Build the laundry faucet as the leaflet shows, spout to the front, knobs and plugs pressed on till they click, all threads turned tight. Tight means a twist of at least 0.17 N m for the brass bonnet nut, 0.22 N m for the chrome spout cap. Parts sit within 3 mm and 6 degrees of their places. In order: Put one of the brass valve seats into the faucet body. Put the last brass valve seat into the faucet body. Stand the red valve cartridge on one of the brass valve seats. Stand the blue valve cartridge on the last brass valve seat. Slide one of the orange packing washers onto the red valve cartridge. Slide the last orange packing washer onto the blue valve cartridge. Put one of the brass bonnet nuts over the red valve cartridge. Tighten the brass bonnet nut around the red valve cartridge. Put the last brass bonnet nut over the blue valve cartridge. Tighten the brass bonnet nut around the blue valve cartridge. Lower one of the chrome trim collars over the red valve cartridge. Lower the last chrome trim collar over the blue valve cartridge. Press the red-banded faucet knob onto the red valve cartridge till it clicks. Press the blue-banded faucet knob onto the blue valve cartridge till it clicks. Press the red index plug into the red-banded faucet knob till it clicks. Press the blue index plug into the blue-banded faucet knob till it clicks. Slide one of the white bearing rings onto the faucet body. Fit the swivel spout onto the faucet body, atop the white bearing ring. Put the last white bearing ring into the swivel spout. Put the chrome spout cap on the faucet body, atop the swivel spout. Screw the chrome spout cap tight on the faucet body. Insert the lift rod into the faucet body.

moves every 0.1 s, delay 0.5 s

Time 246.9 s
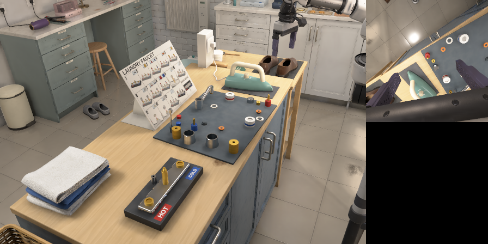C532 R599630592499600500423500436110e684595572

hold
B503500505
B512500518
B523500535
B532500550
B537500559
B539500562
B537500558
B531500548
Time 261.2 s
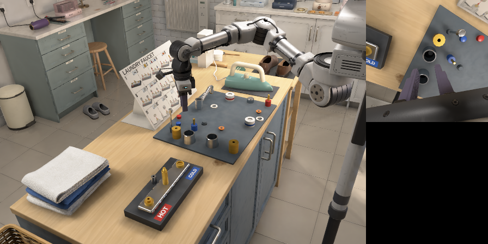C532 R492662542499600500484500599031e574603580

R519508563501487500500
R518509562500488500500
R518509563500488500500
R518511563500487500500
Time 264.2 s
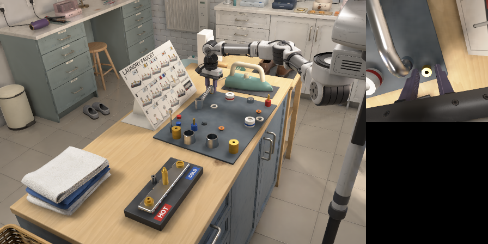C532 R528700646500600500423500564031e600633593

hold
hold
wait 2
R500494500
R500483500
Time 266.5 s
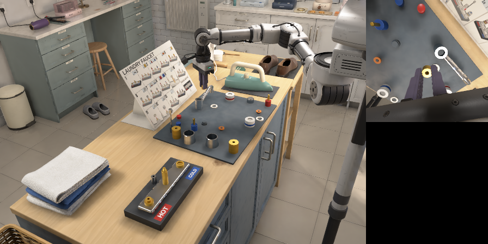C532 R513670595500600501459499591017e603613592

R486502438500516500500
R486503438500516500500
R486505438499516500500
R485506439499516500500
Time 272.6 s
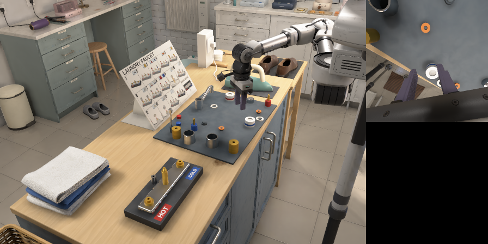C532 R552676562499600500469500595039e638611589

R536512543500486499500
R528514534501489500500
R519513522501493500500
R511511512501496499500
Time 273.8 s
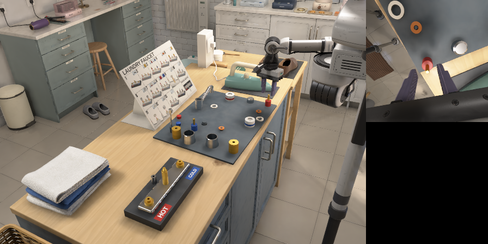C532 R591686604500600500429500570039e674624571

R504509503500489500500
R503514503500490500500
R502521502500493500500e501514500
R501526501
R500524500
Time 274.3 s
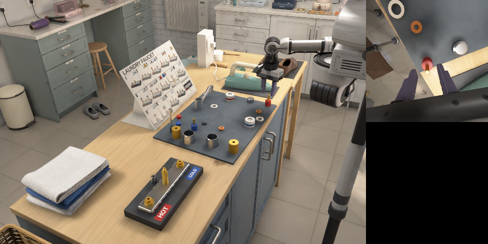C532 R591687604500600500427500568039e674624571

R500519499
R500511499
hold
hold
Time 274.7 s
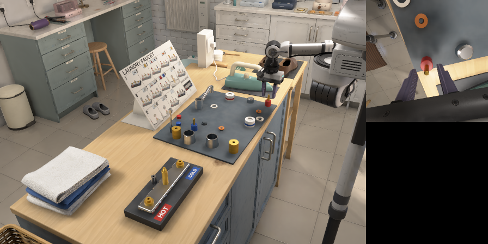C532 R593693605500600500418500557039e675628571

R500500500500500500461
hold
hold
hold
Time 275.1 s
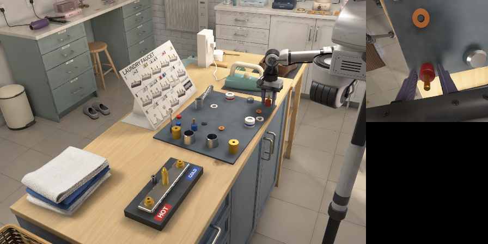C532 R593701605500600500418500557039e675632571

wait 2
R499498499
R496491495500501500500
R491482489500503500500
R482477476500507500500
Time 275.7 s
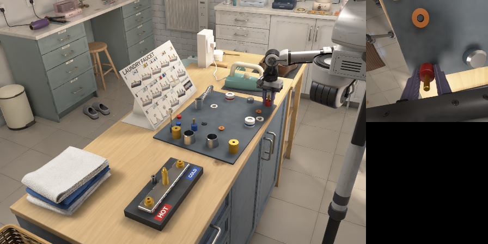C532 R593701605500600500418500557027e675632571

R472475463500510500500
R466476455500511500500e477491516
R463478452500512500500e472490519
R462481451500513500500e465487521
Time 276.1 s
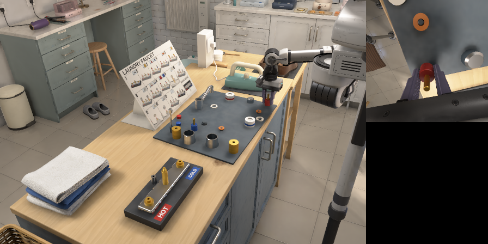C532 R591698604500600500418500558026e675631571

R463482450499513500500e458487521
R462483450499513500500e452487521
R462484450500513500500
R461485449500513501500
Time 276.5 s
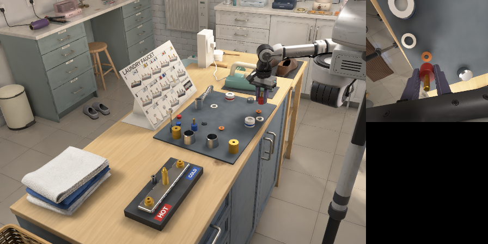C532 R578688588500600500428500569026e668626576

R461486449500513501500
R462487449499513500500
R461487450499513500500
R461488450500514500500
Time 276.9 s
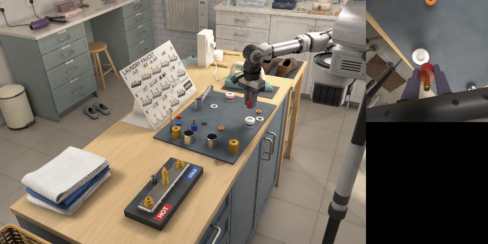C532 R560680567501600500443500582026e651620586

R461489449500514501500
R461489449500513501500
R461490449500513500500
R460491449500513500500
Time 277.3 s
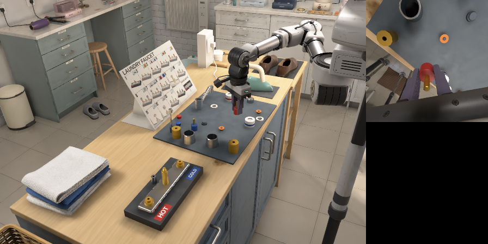C532 R542674545501600500460500591026e623612592

R460492448499513501500e441497467
R460493448500514501500e442511467
R461495449500514501500e446511462
R460496449500513501500e452504457
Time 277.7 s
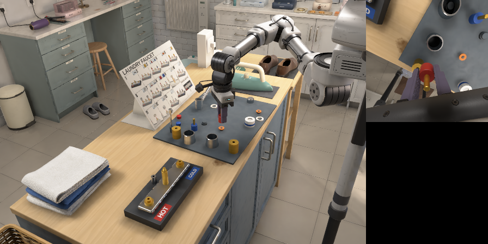C532 R524669524500600501479500598026e592604587

R460497449500513501500e457499452
R461499448500513501500
R460501448500513501500
R460504449500513501500
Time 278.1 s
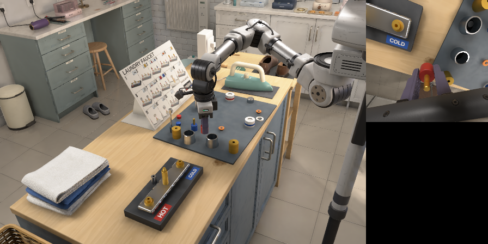C532 R506666501501600500499500600026e564603574

R460507449500514501500
R460512450500513501500
R461517452500512501500
R466526458500511501500
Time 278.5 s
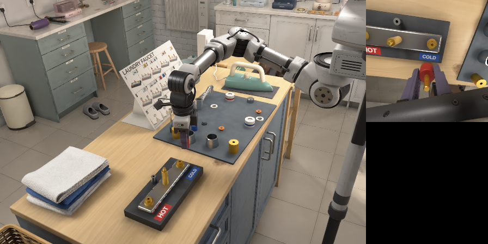C532 R488665479501600500519499598026e544604553

R472531466500509501500
R482530480500506501500
R491524492500503501500
R496517499
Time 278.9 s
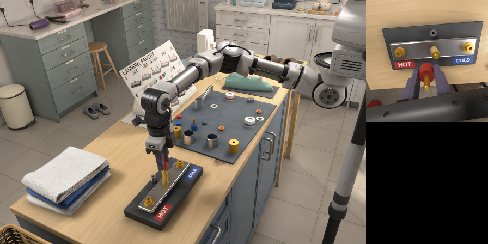C532 R470668458501600500538499592026e530608528

R498510501
hold
R500501501
hold
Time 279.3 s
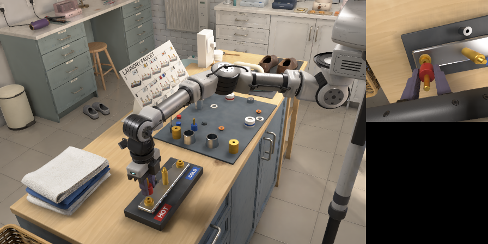C532 R459680445501600501549499587026e525617506

hold
hold
R499501500
R499503501
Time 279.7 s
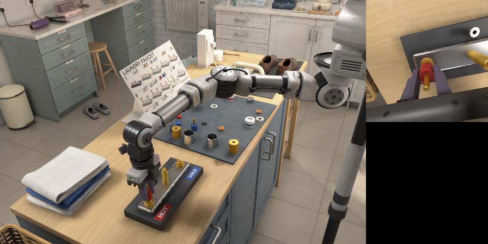C532 R459684445500600500549500587026e525620505

R500503500
R500503500
R501503499
R501503500
R500503500
hold
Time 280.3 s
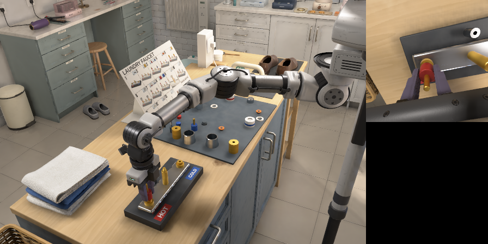C532 R458685445500600500549500587026e525620505

R500502500
R500503500
R500504500
R500503500
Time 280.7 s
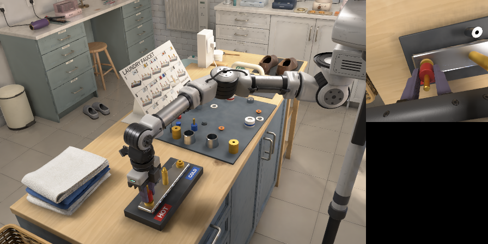C532 R459686445500600500549500587026e524621505

hold
hold
R500501500500500500513
hold
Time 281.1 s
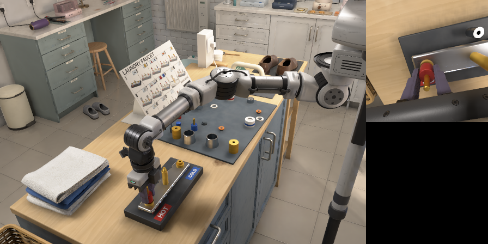C532 R458687445500600500549500587026e524622505

hold
hold
R500498500
R500487500
R500475502
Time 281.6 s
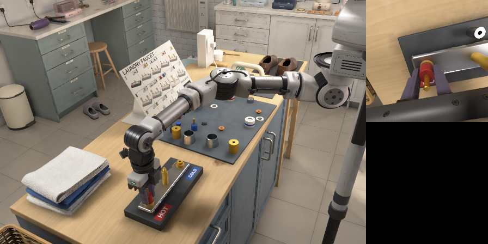C532 R458688445500600500549500587026e524622505

R503462510
R507456521
R512466539
R517482555
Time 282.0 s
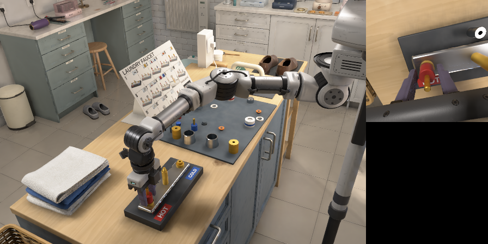C532 R458688445500600500549500587039e524622505

R519493564
R520497565
R521500565
R521502564
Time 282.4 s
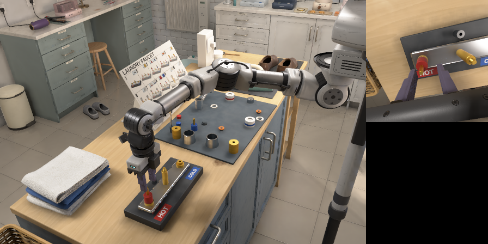C532 R460673449500600500549500587039e526614511

R520503565
R520505565
R520506564
R520507564
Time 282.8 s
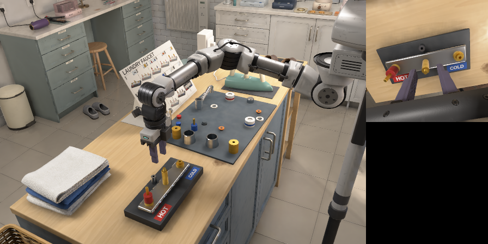C532 R469668475499600500549500587039e534607537

R520509564e539506539
R520511563499500500500
R519512563
R519514562
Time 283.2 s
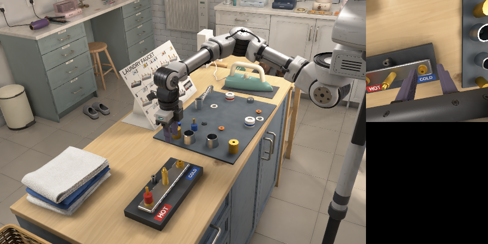C532 R479669503500600501549500587039e548605560

R518517558
R516519551
R512519537
R507516522
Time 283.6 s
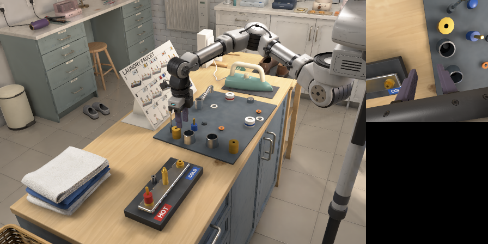C532 R489673530499600500549500587039e566607576

R503511511
R501508504
hold
R500501500
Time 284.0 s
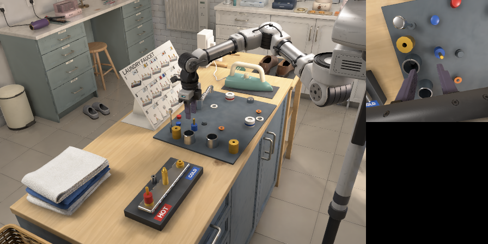C532 R498680555499600500549501587039e582611586

hold
hold
R500508500
R500518501
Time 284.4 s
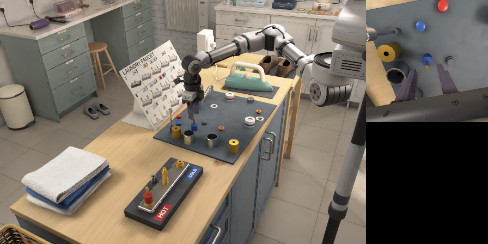C532 R501685561500600500549500587039e586614588

R499525501
R499526500
R500524499
R500519500
R500511500
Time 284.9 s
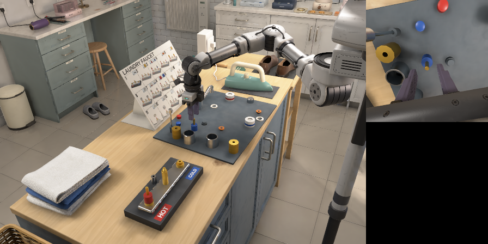C532 R501687561500600500549500587039e585614588

hold
hold
hold
R500500500500500500461
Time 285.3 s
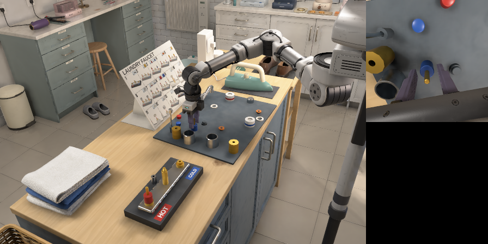C532 R500698562500600500549500587039e584620588

hold
hold
hold
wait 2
R500494500
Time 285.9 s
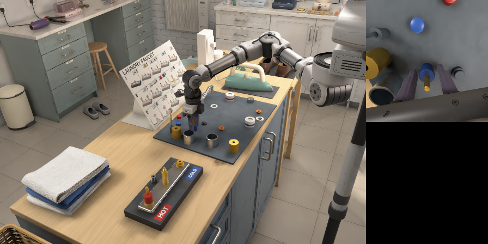C532 R500700562500600500549500587039e584621588

R500484500
R499474492
R496467476
R493467461
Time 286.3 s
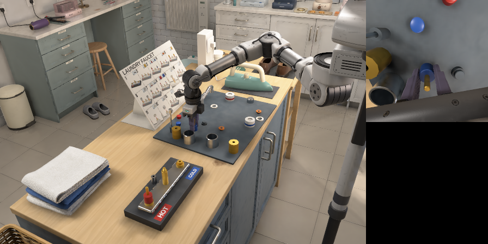C532 R500700562500600500549500587026e584621588

R490472450
R489479445
R490484442
R490487441e466496477
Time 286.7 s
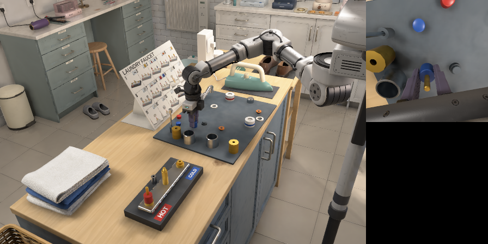C532 R500694560499600500549500587026e584618588

R489490440
R488493440500500500500
R489497440
R490502443
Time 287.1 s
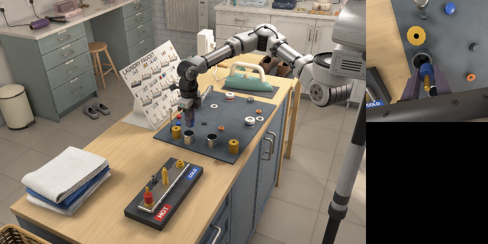C532 R495682540500600500549500587026e574611582

R491507449
R493511462
R495513477
R498511488
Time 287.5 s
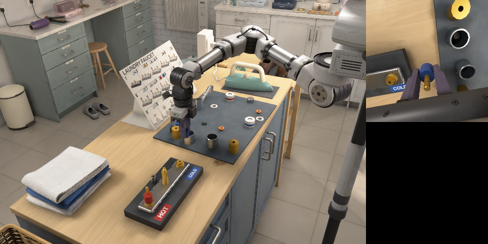C532 R489677514500600500549500587026e558609571

R499508495
R500505499
R500502500
hold
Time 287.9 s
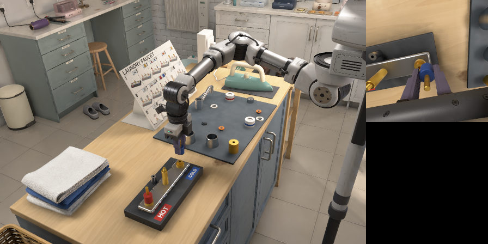C532 R485680493500600500549500587026e545610558

hold
R500500500
R499502500
R499503500
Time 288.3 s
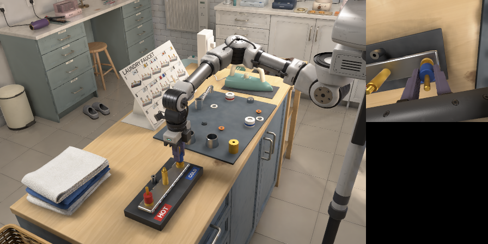C532 R484684489500600500549500587026e543612556

R500503500
R501503500
R501503500
R500503500
R500503500
R500503500
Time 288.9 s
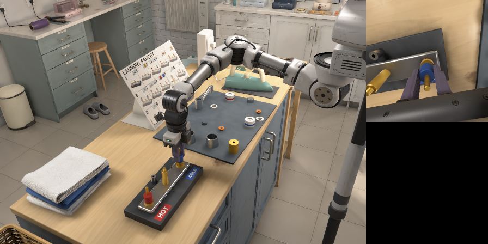C532 R484685489500600500549500587026e543613556

R500503500
R500503500
R500503500
R500502500
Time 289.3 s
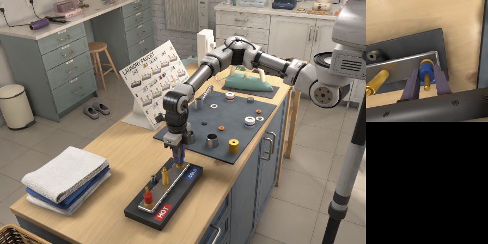C532 R484686489500600500549500587026e542613556

hold
hold
R500501500500500500511
hold
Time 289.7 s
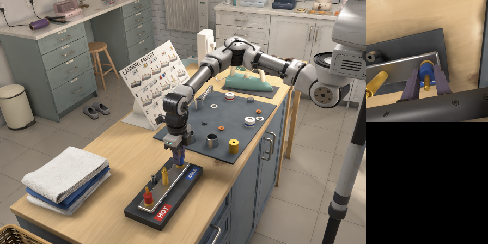C532 R484687489500600500549500587026e542614556

hold
hold
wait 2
R500494500
R500484500
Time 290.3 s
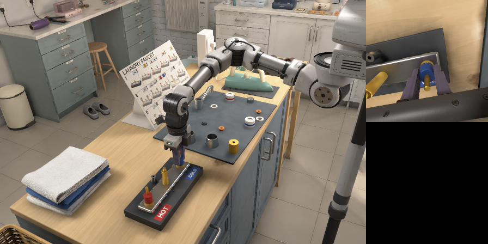C532 R484688489500600500549500587026e542614556

R502470503
R505458509
R513462522
R524480540
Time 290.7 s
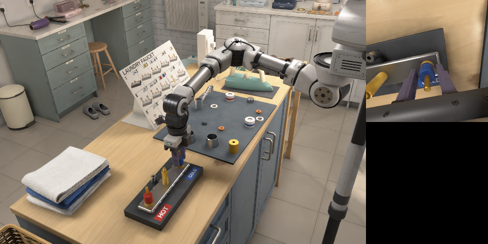C532 R484688489500600500549500587037e542614556

R531496551
R533505554e544502542
R533510554e546506539
R533514553
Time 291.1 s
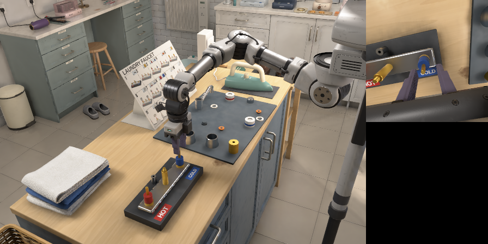C532 R486673492499600500549501587037e545608557

R532516553
R532518552
R532521551
R531524550
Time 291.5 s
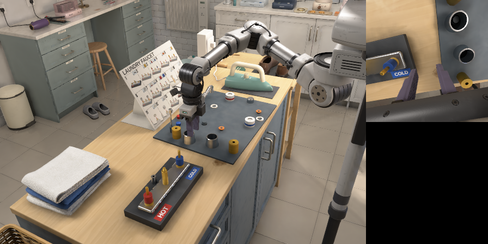C532 R500672513499600500549500587037e562604573

R528526546
R525528540
R519526531
R512521519
